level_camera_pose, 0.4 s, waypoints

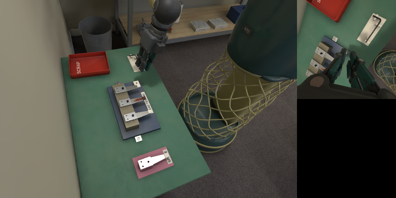R 31 496 521, -25 96 -9, 80 26 55, 14. Camera 605, 9 81 57, 99 -11 0
R508624380475596491580526555014

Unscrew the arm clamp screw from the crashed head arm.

R499625341499600500568500574014
